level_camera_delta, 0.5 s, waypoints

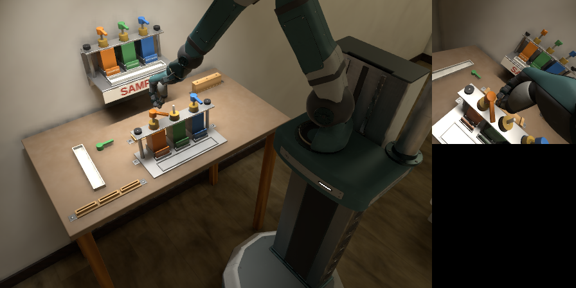R -186 666 925, -13 98 -14, -72 0 69, 0, tips 15 39 123, 21 53 125, 4 56 125. Base. Camera 1720, 1 67 74, 100 -2 0

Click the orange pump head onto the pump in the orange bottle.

R508500504506491496503t500498501i500503501m500500501 B500500500
